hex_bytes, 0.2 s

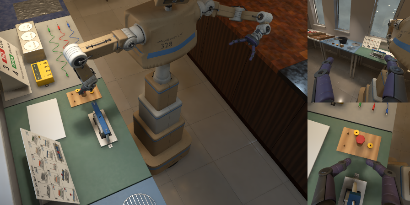R -395 1379 1189, -27 88 39, 79 -2 61, 36, tips 0 -27 146, 0 25 146. L 546 1079 1263, -69 14 -71, -72 -19 66, 126, tips 0 75 146, 0 -74 147. Base. Camera 1528, 2 78 62, 100 -3 0

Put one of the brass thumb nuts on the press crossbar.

96D7ED94D8B6680689A9F8008008008008008007FE8047F9800800800000800800800800800800800800800
